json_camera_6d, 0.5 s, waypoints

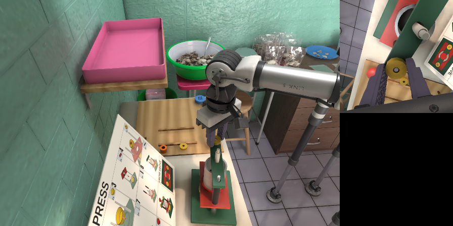R 128 72 633, 5 75 66, -80 42 -42, 29. Base. Camera 678, -5 -75 -65
{"arm": {"position": [0.128, 0.072, 0.633], "rotation": [0.591, 0.510, -0.625, -0.805, 0.422, -0.417], "gripper": 0.029}, "base": [0.000, 0.000, 0.000]}

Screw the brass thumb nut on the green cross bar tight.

{"arm": {"position": [0.128, 0.072, 0.633], "rotation": [-0.082, 0.659, -0.748, -0.995, -0.012, 0.098], "gripper": 0.019}, "base": [0.000, 0.000, 0.000]}
